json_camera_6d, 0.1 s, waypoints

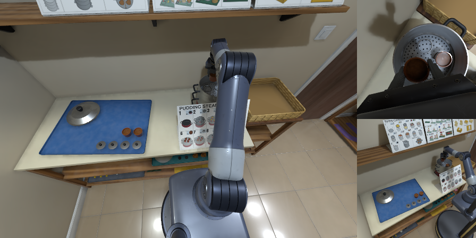R 231 -279 861, 15 36 92, 86 42 -30, 58. Base. Head -6 54. Camera 1593, 0 -58 -81
{"arm": {"position": [0.231, -0.279, 0.861], "rotation": [0.494, -0.835, 0.243, 0.857, 0.421, -0.298], "gripper": 0.058}, "base": [0.000, 0.000, 0.000], "head": [-0.101, 0.949]}

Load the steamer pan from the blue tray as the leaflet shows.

{"arm": {"position": [0.286, -0.297, 0.874], "rotation": [0.580, -0.788, 0.205, 0.795, 0.492, -0.356], "gripper": 0.048}, "base": [0.000, 0.000, 0.000], "head": [-0.087, 0.949]}
